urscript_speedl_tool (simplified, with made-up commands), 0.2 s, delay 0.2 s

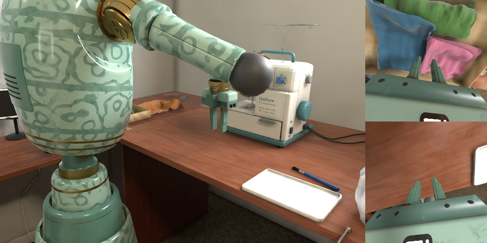R 117 312 909, 2 100 -1, 65 -2 -76, 30. L -367 361 1354, 0 100 0, 72 0 -69, 26. Base. Camera 416, 0 31 95, 100 0 0

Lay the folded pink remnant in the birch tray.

right: speedl(in_tool([0.000, 0.000, 0.000, 0.00, 0.00, 0.00]), a=5)
right: rq_move(186)
left: speedl(in_tool([0.032, 0.004, -0.042, 0.00, 0.00, -0.16]), a=5)
left: rq_move(195)
set_base([0.000, 0.000, 0.00])
